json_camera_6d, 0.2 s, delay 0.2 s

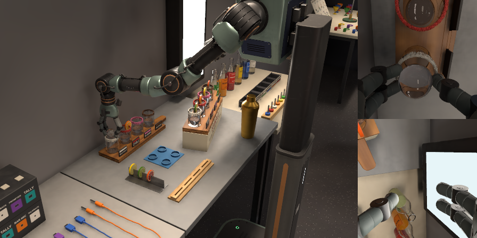R 168 -332 2008, -40 66 64, -75 -64 19, 47, tips 0 -33 146, 12 32 147, -12 32 147. L -293 61 1678, 0 88 48, 85 25 -46, 35, tips 0 26 145, 12 -27 147, -12 -27 146. Base. Camera 970, 0 -88 -48
{"right": {"position": [0.168, -0.332, 2.008], "rotation": [-0.531, 0.404, -0.745, -0.747, -0.638, 0.187], "gripper": 0.047, "thumb": [0.000, -0.033, 0.146], "index": [0.012, 0.032, 0.147], "middle": [-0.012, 0.032, 0.147]}, "left": {"position": [-0.293, 0.061, 1.678], "rotation": [0.520, -0.410, 0.749, 0.854, 0.250, -0.456], "gripper": 0.035, "thumb": [0.000, 0.026, 0.145], "index": [0.012, -0.027, 0.147], "middle": [-0.012, -0.027, 0.146]}, "base": [0.000, 0.000, 0.000]}

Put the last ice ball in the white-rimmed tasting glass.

{"right": {"position": [0.168, -0.332, 2.007], "rotation": [-0.531, 0.405, -0.744, -0.747, -0.638, 0.186], "gripper": 0.048, "thumb": [0.000, -0.033, 0.146], "index": [0.012, 0.032, 0.147], "middle": [-0.012, 0.032, 0.147]}, "left": {"position": [-0.293, 0.060, 1.678], "rotation": [0.520, -0.410, 0.750, 0.854, 0.251, -0.456], "gripper": 0.034, "thumb": [0.000, 0.026, 0.145], "index": [0.012, -0.027, 0.147], "middle": [-0.012, -0.027, 0.146]}, "base": [0.000, 0.000, 0.000]}
